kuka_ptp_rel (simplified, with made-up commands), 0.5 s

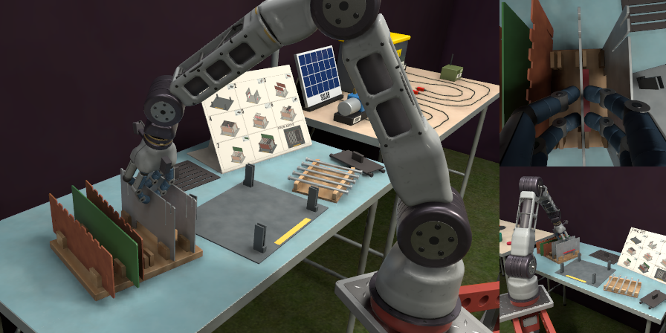R joints 39 24 106 -20 35 140, 747 -410 140, 10 -34 -94, -96 -28 0, 3, tips 18 -10 145, 18 8 145, -18 9 145, -18 -9 145. Torso joints 293. Base. Camera 972 585 681, -39 -82 -42, -91 41 6

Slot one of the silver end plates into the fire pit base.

PTP_REL {A1 0.00, A2 0.02, A3 0.20, A4 -0.12, A5 -0.21, A6 0.14}
GRIP(3.4)
SET_thumb({thumb_x 0.0, thumb_y 4.2, thumb_z 0.0})
SET_index({index_x 0.0, index_y -5.3, index_z 0.4})
SET_middle({middle_x 0.0, middle_y -5.9, middle_z -0.1})
SET_ring({ring_x 0.0, ring_y 4.7, ring_z -0.9})
